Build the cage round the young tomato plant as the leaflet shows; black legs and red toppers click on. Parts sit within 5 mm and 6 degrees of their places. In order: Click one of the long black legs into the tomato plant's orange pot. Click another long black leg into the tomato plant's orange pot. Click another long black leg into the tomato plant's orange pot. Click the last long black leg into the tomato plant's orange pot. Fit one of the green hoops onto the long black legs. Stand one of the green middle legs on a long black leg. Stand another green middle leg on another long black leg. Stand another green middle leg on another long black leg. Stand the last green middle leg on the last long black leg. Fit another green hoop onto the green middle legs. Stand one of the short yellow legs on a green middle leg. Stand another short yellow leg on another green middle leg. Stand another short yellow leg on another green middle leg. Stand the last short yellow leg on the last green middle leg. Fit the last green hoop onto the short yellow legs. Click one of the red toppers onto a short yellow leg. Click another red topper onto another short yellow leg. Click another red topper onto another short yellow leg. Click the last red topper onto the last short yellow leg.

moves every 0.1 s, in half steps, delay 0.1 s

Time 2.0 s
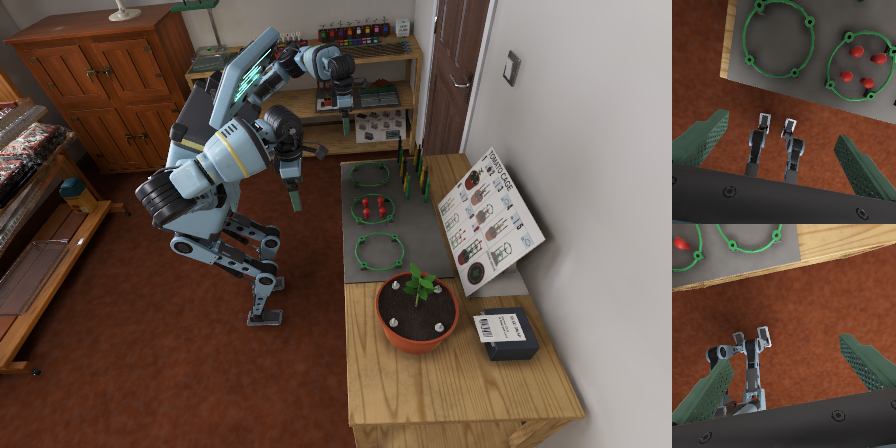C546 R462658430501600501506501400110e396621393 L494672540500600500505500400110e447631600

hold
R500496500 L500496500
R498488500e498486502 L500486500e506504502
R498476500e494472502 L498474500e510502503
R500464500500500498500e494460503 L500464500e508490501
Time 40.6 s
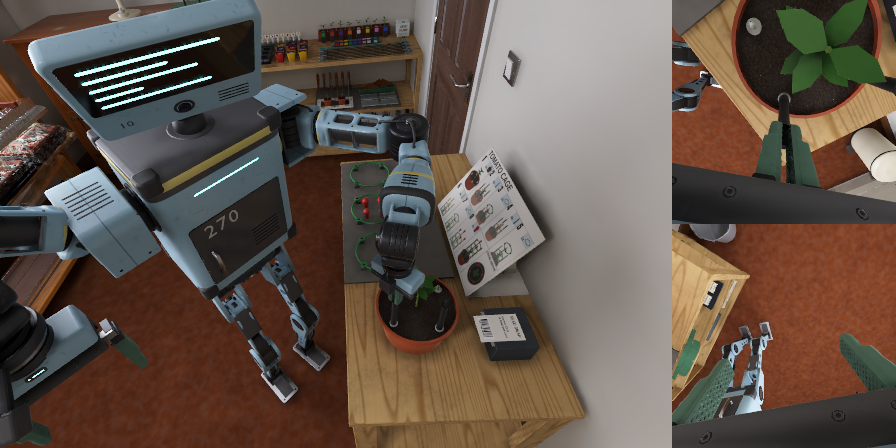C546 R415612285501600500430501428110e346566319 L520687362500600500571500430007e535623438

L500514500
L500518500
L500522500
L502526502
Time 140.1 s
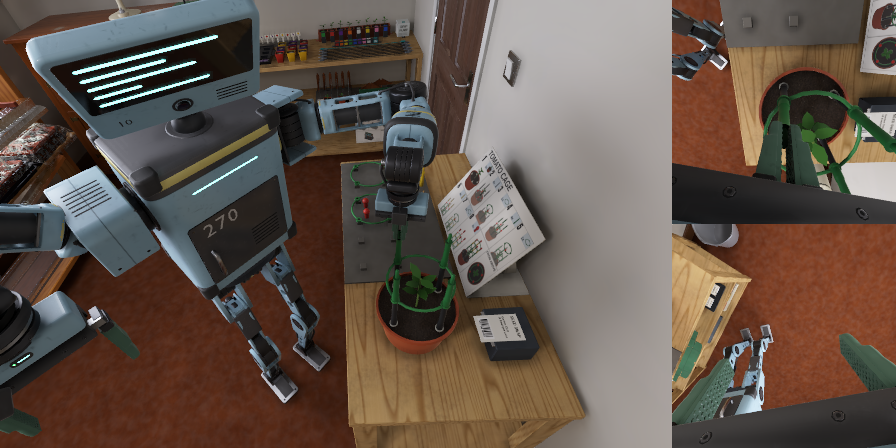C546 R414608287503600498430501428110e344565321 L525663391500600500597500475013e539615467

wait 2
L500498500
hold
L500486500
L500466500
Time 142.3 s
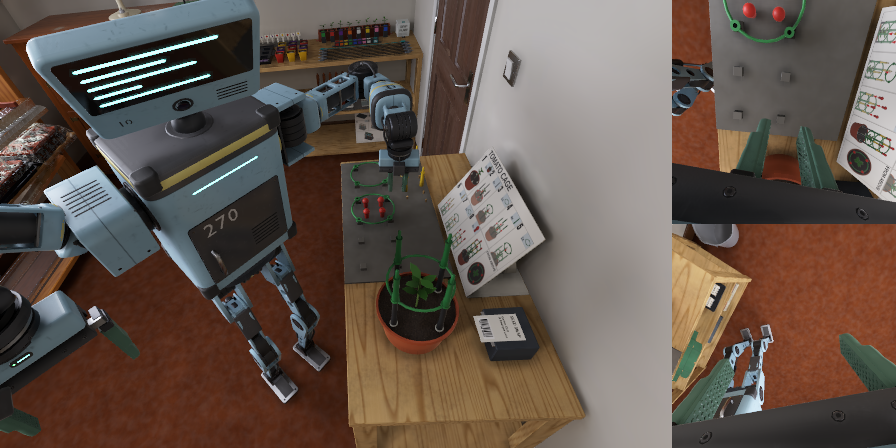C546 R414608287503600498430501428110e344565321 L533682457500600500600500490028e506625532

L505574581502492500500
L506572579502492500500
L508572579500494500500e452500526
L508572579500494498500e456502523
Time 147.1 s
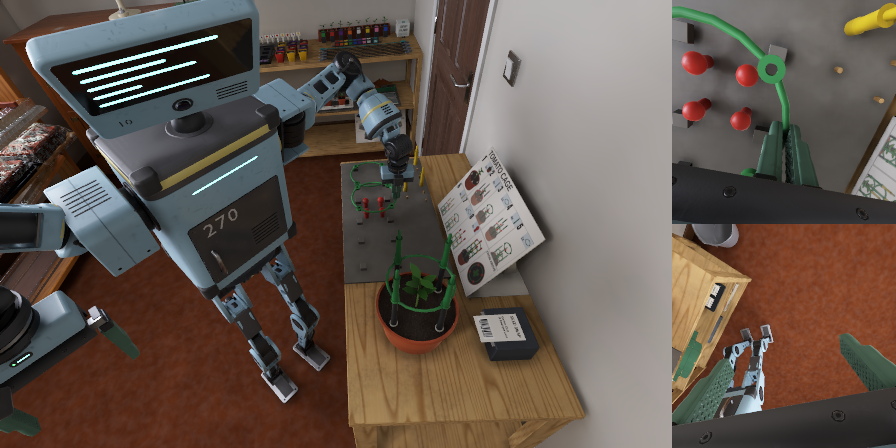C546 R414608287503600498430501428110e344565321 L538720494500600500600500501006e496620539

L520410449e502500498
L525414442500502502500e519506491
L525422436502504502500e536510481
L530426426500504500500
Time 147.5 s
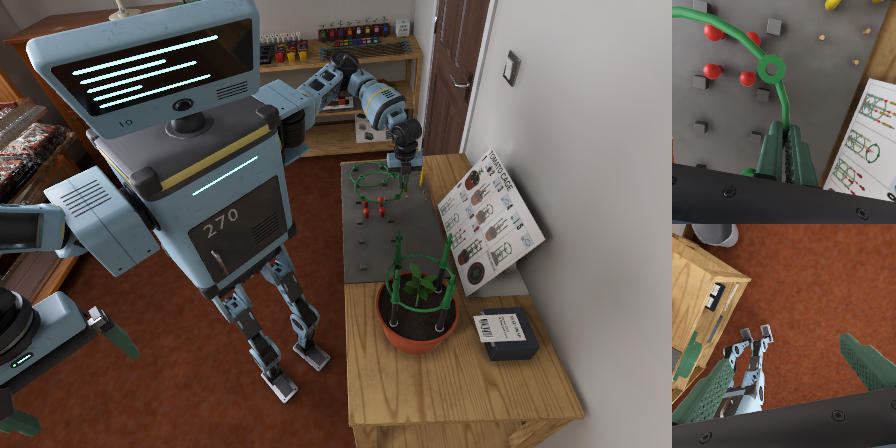C546 R414608287503600498430501428110e344565321 L543700482500600500600500498006e495620539

L530434422500504500500
L533436420500504500500
L533438420500504500500
L535440421500504500500
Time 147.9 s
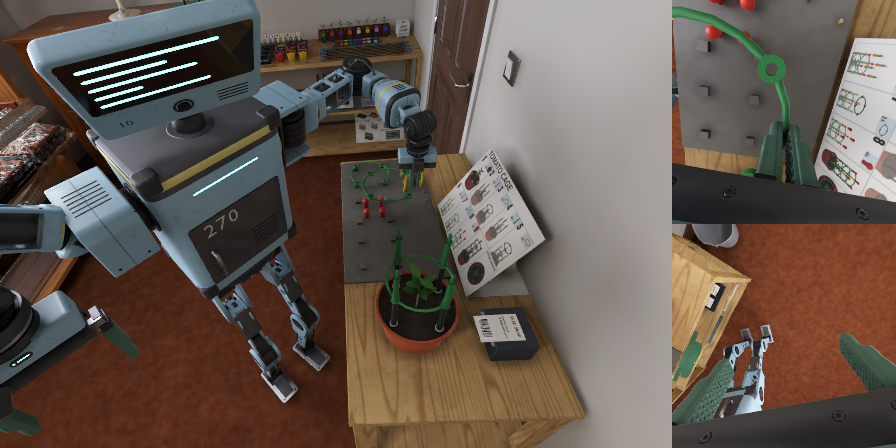C546 R414608287503600498430501428110e344565321 L549685466500600500600500495006e506622532

L535440421500504500500
L533440418500504500500
L531438418500504500500
L531440418500504500500
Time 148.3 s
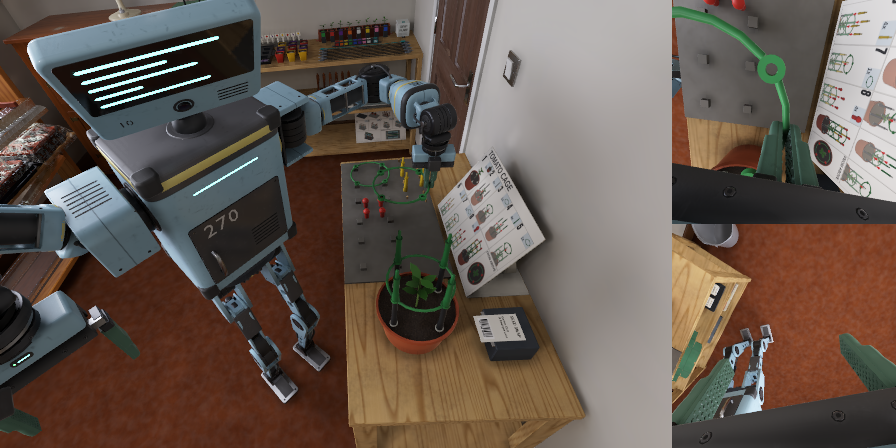C546 R414608287503600498430501428110e344565321 L556672448500600500600500492006e520623519

L529442416500504500500e553488418
L527446412500504500500e547482416
L525448410500504498500
L520454407500504500500
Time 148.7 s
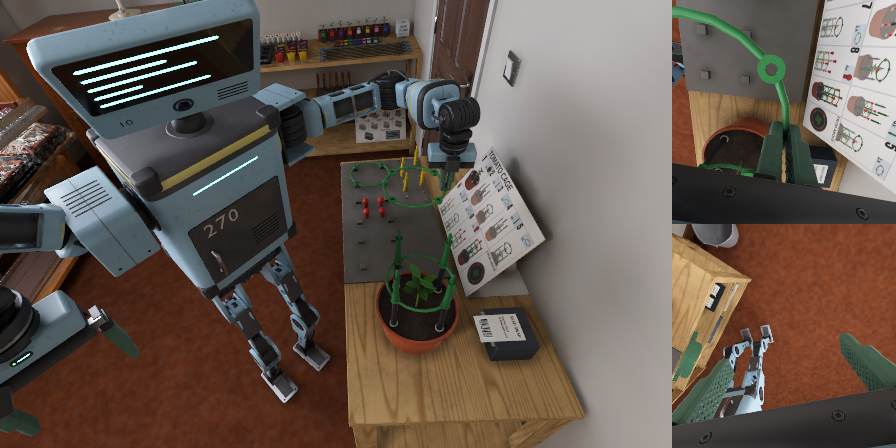C546 R414608287503600498430501428110e344565321 L562658426500600501599500489006e534620496

L516456405500504500500
L510464402500504500500
L504470398498504498500
L496480397
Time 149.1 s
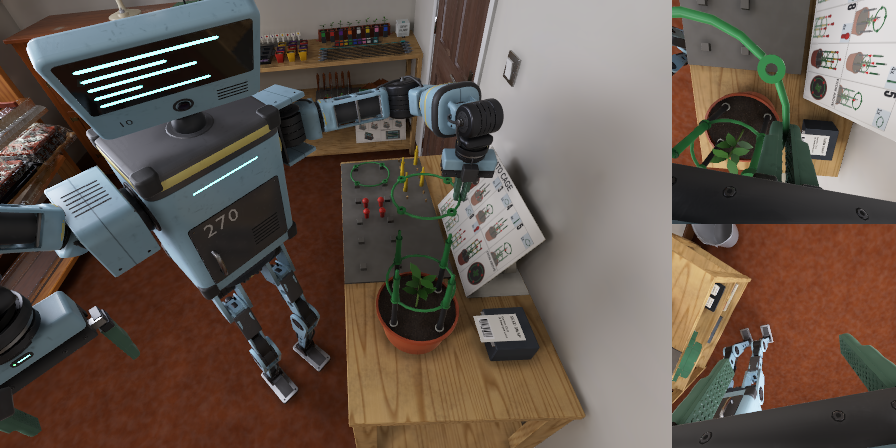C546 R414608287503600498430501428110e344565321 L564650405500600500599501486006e539617474

L488488397500504500500
L484498398500504500500
L482504402
L483508412
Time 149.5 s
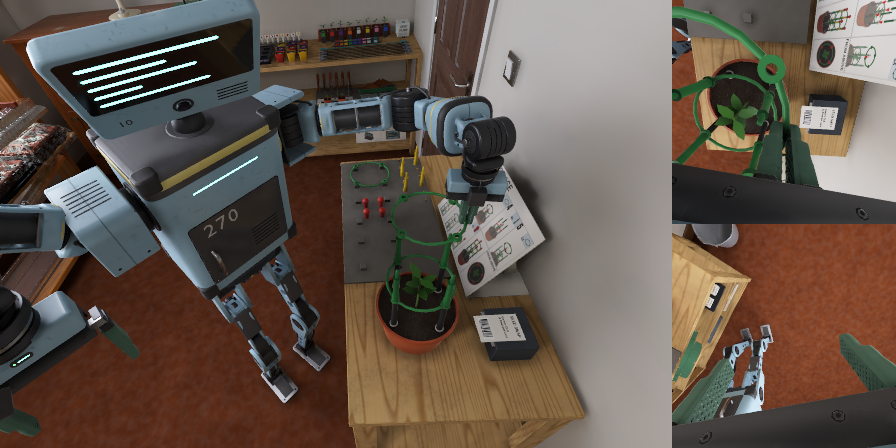C546 R414608287503600498430501428110e344565321 L561649385499600501599501484006e539615458

L486514427500502500500
L490520449
L494524471
L499518488
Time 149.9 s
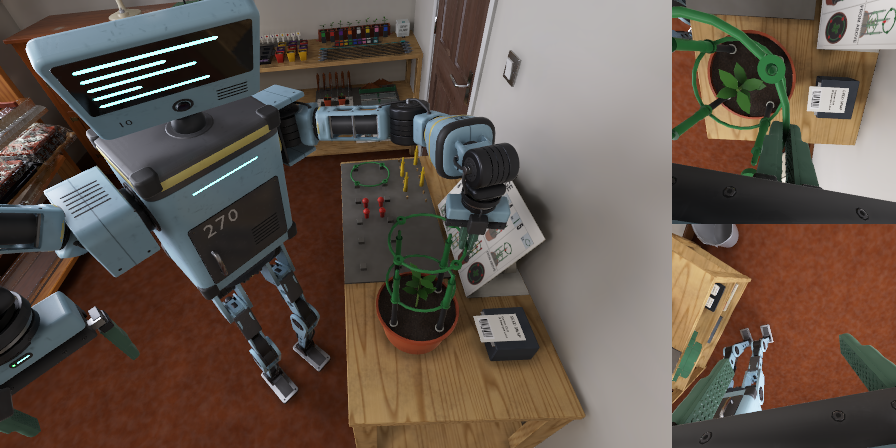C546 R414608287503600498430501428110e344565321 L558652371499600501599501483006e536615443

L500510496
hold
hold
hold
hold
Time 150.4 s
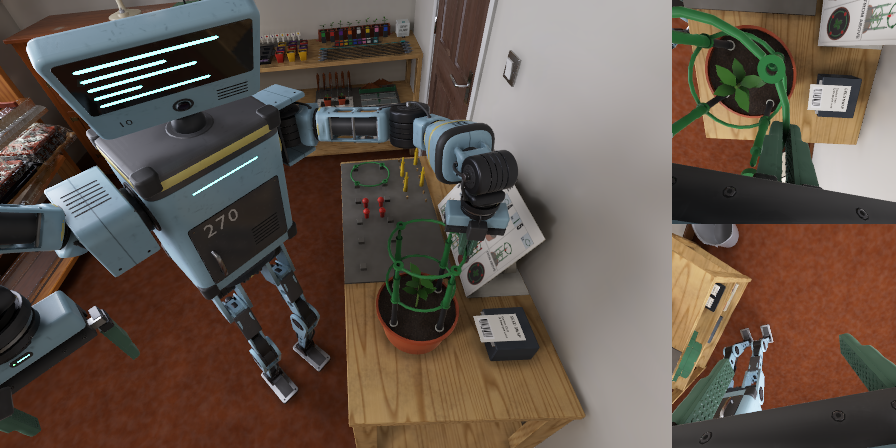C546 R414608287503600498430501428110e344565321 L558654370500600501599501483006e536616442

hold
L502502500
L502506498
hold
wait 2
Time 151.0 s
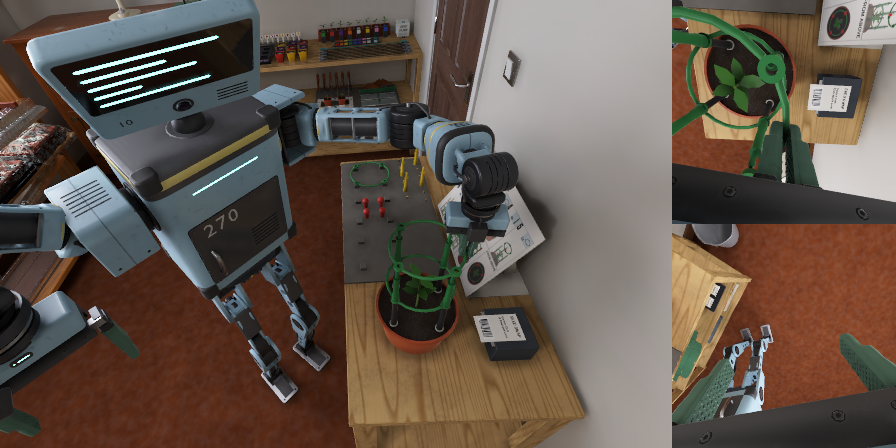C546 R414608287503600498430501428110e344565321 L558655370499600501599501483006e536617442

L500500502
L498504502498500500500
L498508504
L498508504e503498508
L498508502
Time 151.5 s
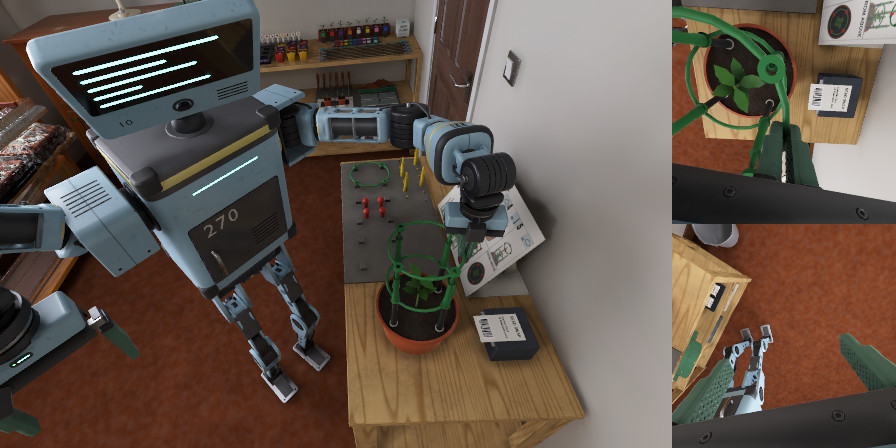C546 R414608287503600498430501428110e344565321 L558656371500600500599500483006e536617444

L500508500
L500510500
L500512500
L500510500
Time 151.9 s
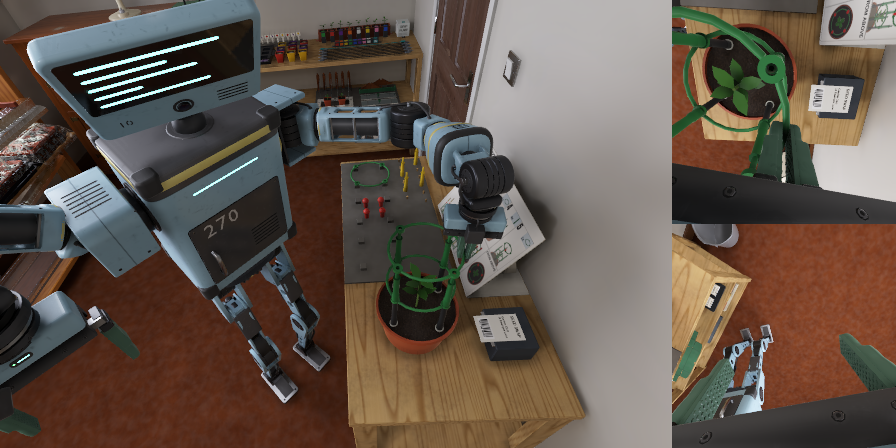C546 R414608287503600498430501428110e344565321 L558658371500600500599500483006e537618444

L500510500
L500510500
L500510500
L500510500
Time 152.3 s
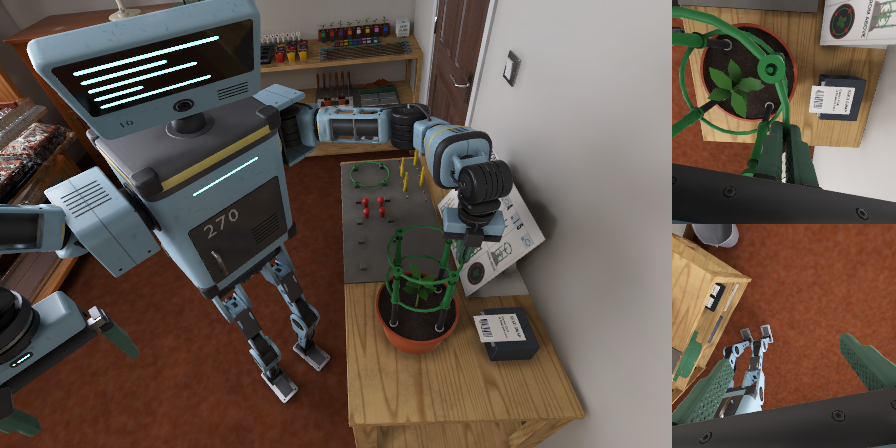C546 R414608287503600498430501428110e344565321 L558660371500600500599500483006e537618444

L500512500
L500510500
L500510500
L500510500
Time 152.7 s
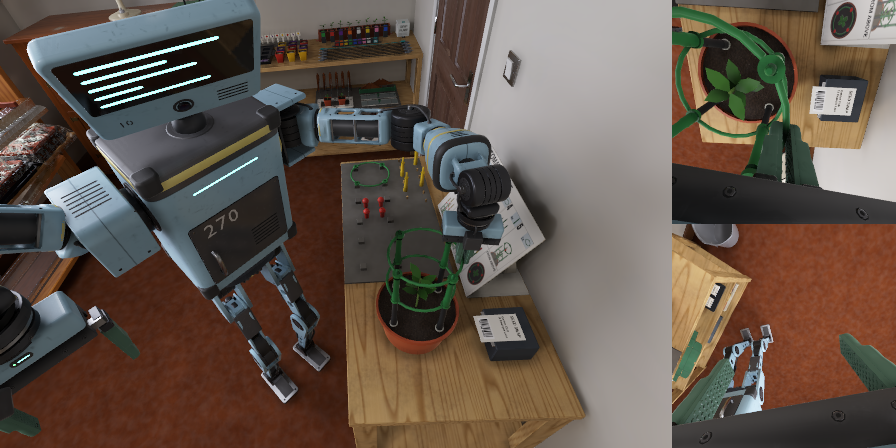C546 R414608287503600498430501428110e344565321 L558662371500600500599500483006e537620444

L500510500
L500508500
hold
hold
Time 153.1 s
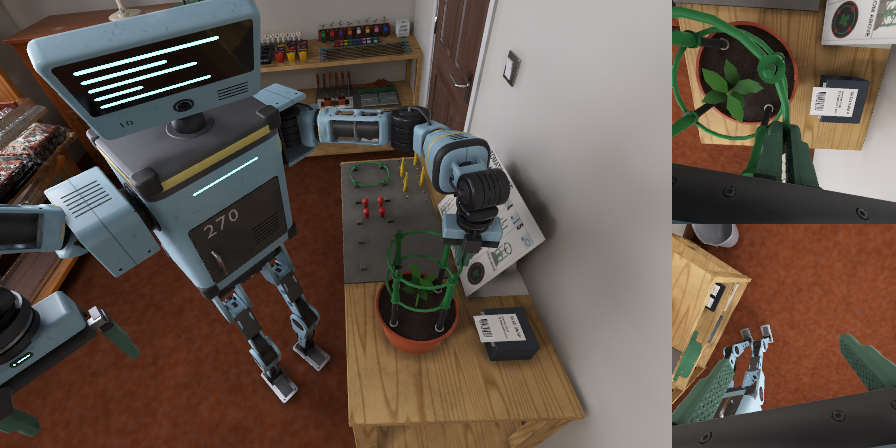C546 R414608287503600498430501428110e344565321 L558664371500600500599500483006e537620445

L500500500500500498516
hold
hold
hold
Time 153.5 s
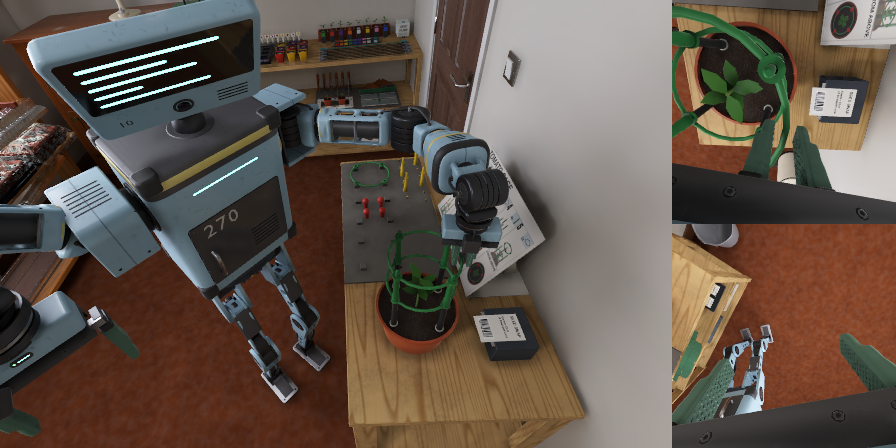C546 R414608287503600498430501428110e344565321 L558664371500600500599500483022e537620445

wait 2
L500496500
L500480500
L500460502
L500444524500502500500
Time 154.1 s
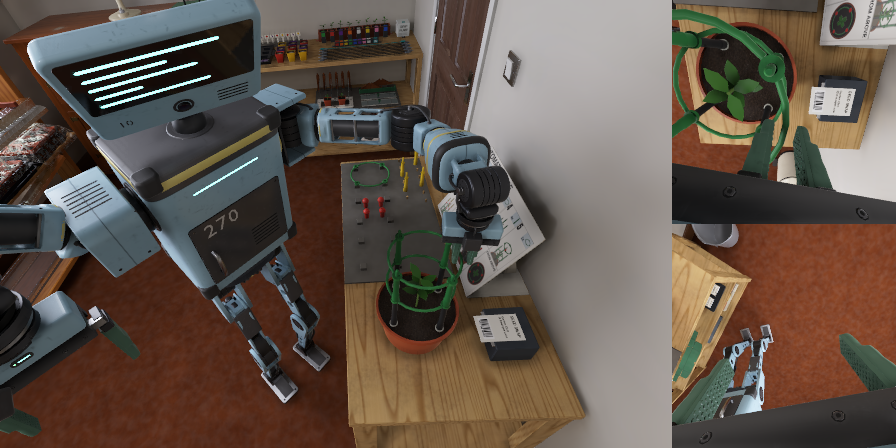C546 R414608287503600498430501428110e344565321 L558661371501600500599499483022e537620444

L500440552
L503456583502504500500
L504482603502506502504
L505498611502508500500
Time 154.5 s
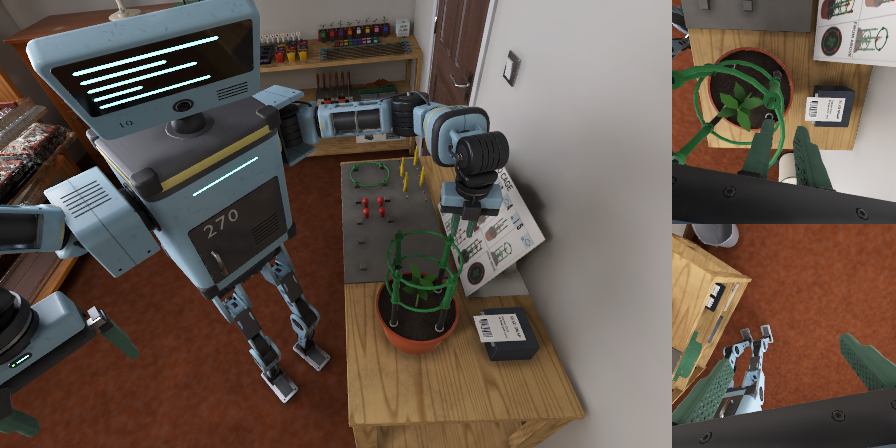C546 R414608287503600498430501428110e344565321 L558651384501600500598499480022e538615454

L505502611504508500500
L503506611504508500500
L503510611504508500500
L503514611504510500500
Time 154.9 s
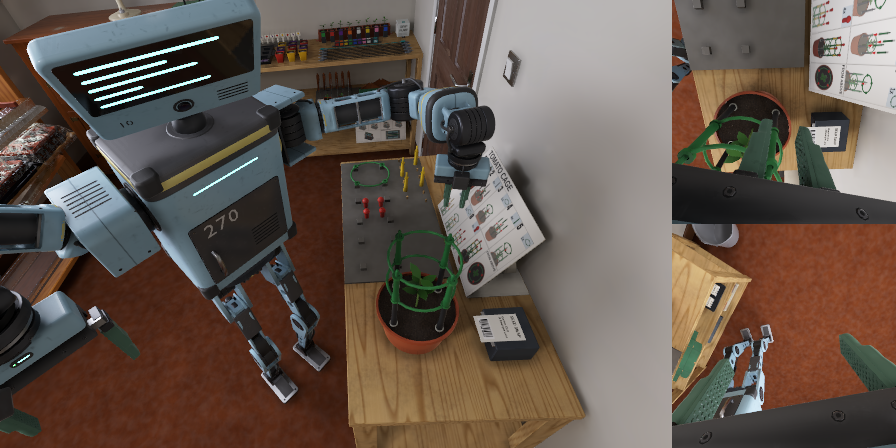C546 R414608287503600498430501428110e344565321 L560652408501600502597499475026e539617476

L503516609504510500500
L505520609504510500500
L505522609504510500500
L503526609504510500500
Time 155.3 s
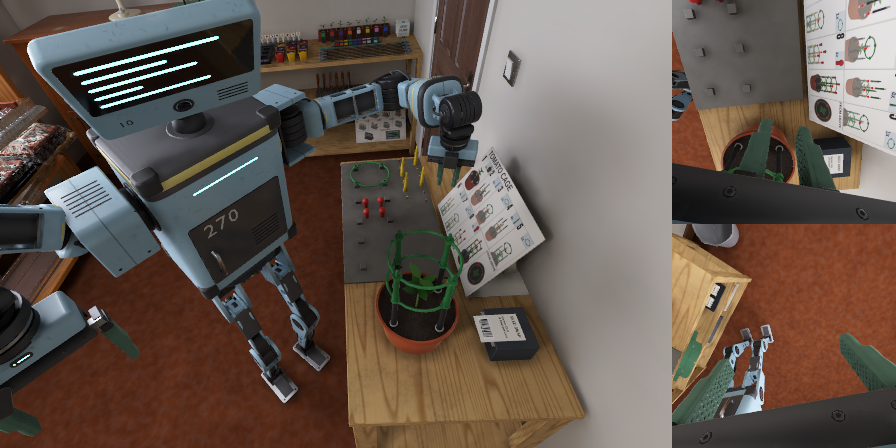C546 R414608287503600498430501428110e344565321 L561656432502600505594500467026e533620497

L503528607504510498500
L506530605504510498500
L506534605504510498500
L504538605504510500500
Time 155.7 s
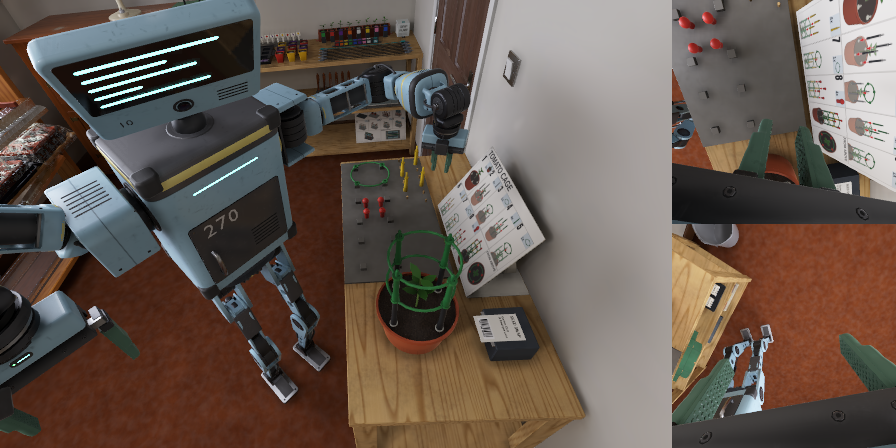C546 R414608287503600498430501428110e344565321 L563662456504600507592500460026e523622515

L504540603502510498500
L504542601502512498500
L504542603504512498500e442502547
L506542603504510498500e444506542
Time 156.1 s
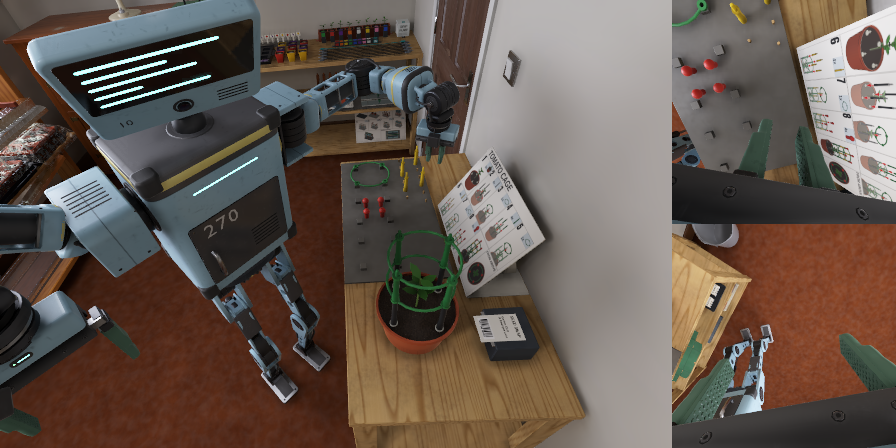C546 R414608287503600498430501428110e344565321 L564672481505599509587500451026e507622531

L506542601504510498500e447504536
L504542603504510498500e449498532
L504542603504510498500e454498526
L506540601502510496500e456498523
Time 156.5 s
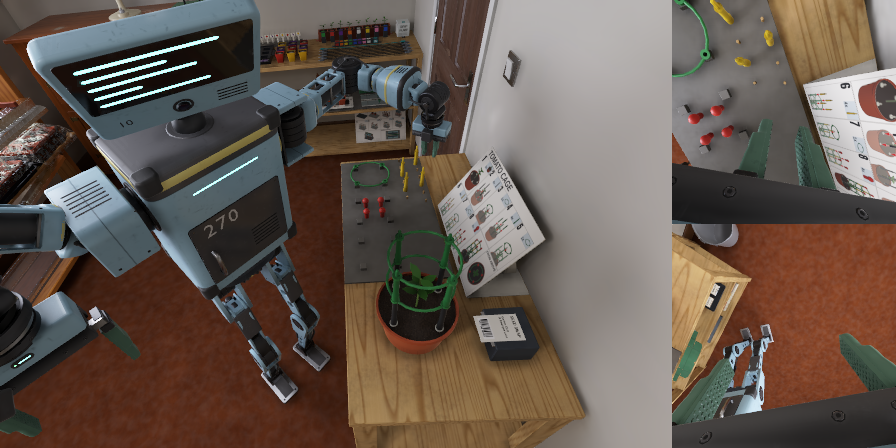C546 R414608287503600498430501428110e344565321 L566680501507599511584500446026e499622537

L504544601502510498500e464500517
L504542603502510498500e467500515
L506540603502510496500e473500512
L504542603504510498500e481502509
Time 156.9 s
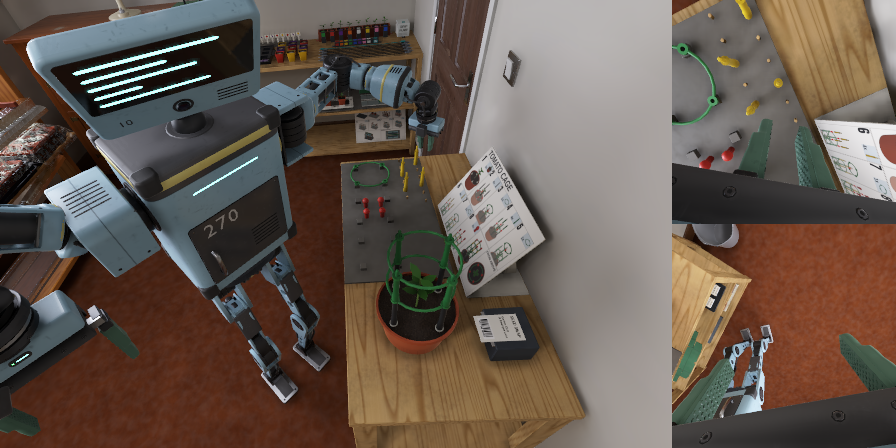C546 R414608287503600498430501428110e344565321 L567691526510599512579499438026e489622542

L504542601504508498500e488506505
L506542601502508496500e492508503
L504544601502508498500e500512500
L504542597502508498500e508516497
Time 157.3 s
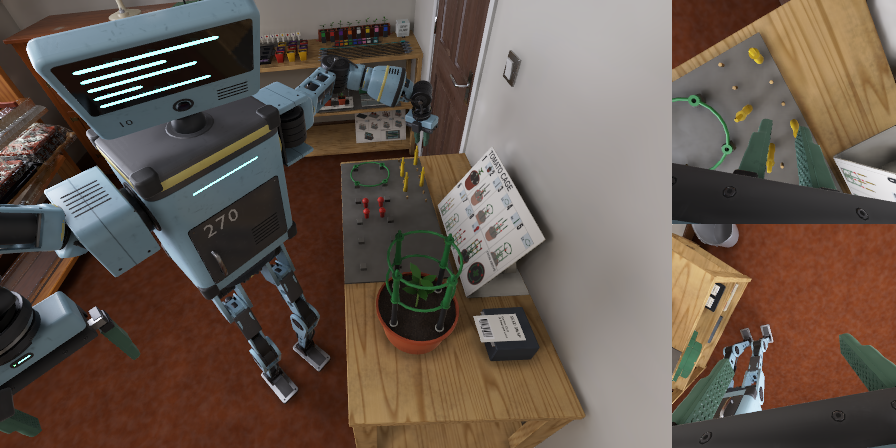C546 R414608287503600498430501428110e344565321 L568699546512598513575500434026e487623543

L505542591502506498500e515518493
L504542577502506498500
L503540558
L501538538
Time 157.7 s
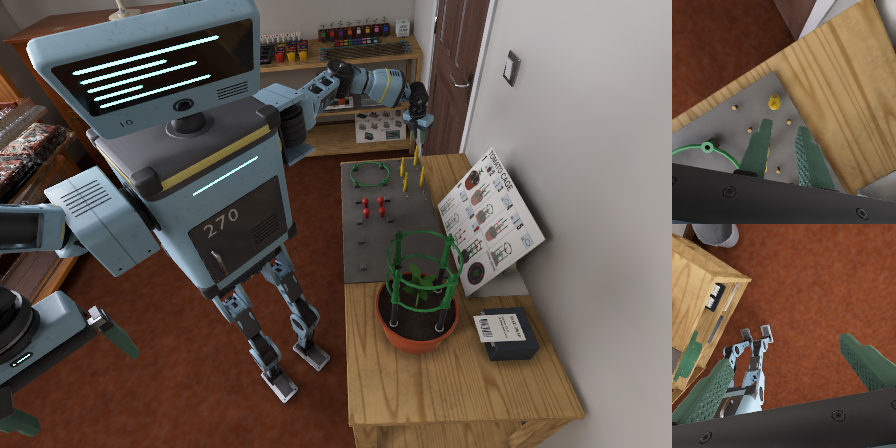C546 R414608287503600498430501428110e344565321 L570709564514598514572500431026e491627541

L502530520
L501518508
hold
hold
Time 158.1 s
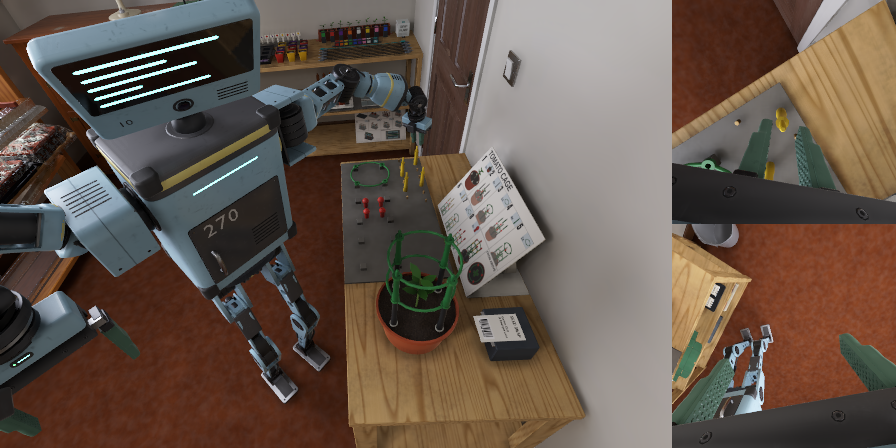C546 R414608287503600498430501428110e344565321 L570714568514598514572500431026e494630539

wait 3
L500498500
L498496500
L498494500
hold
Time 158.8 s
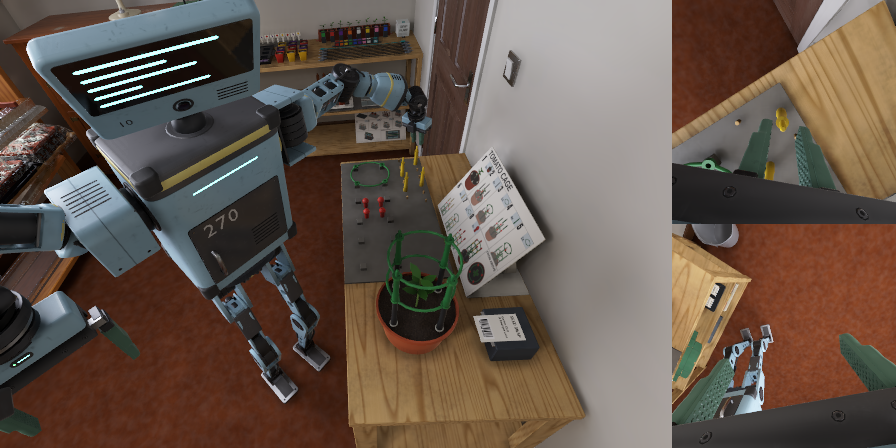C546 R414608287503600498430501428110e344565321 L570714568514598514572500431026e494630540

L500498500
hold
hold
L500514500
L500526500
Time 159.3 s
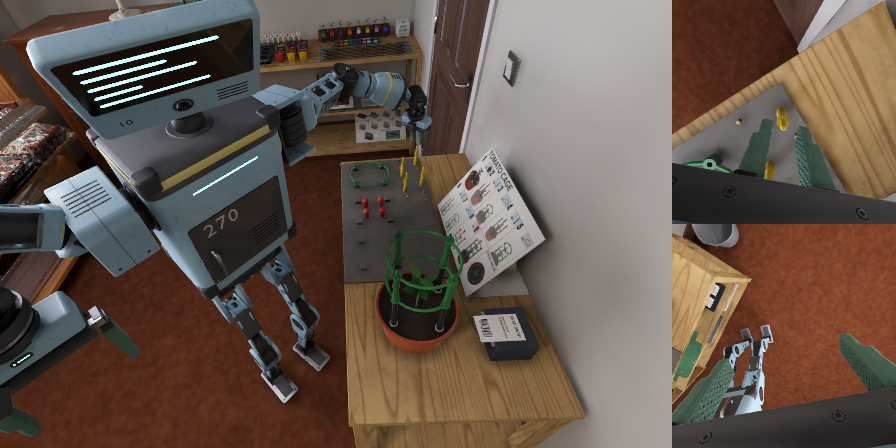C546 R414608287503600498430501428110e344565321 L570713568514598514572500431026e494630540

L502532500
L502534502
L502530500
L500522498
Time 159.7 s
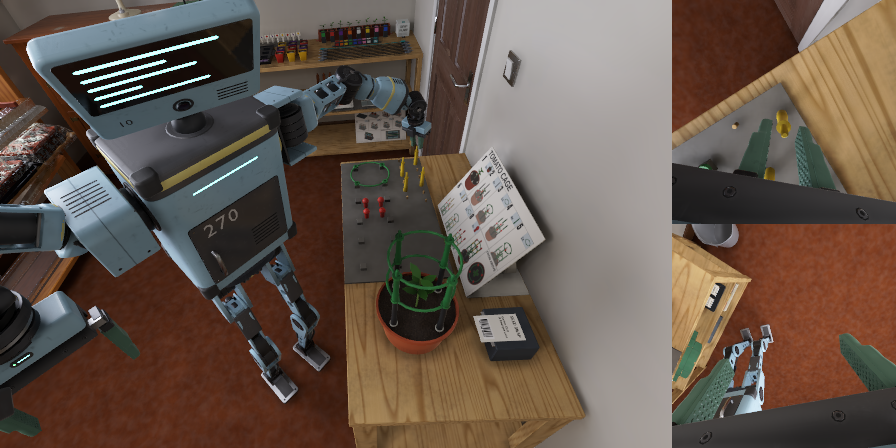C546 R414608287503600498430501428110e344565321 L570720568514598514572500431026e497632538

L498514500
L500508500
hold
L500502500
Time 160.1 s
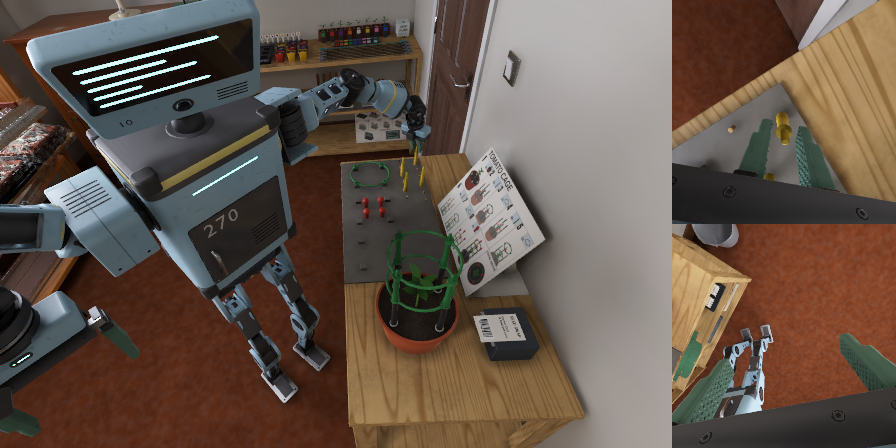C546 R414608287503600498430501428110e344565321 L570723568514598514572500431026e498633537

L500500500500500500474
L500500500
hold
hold
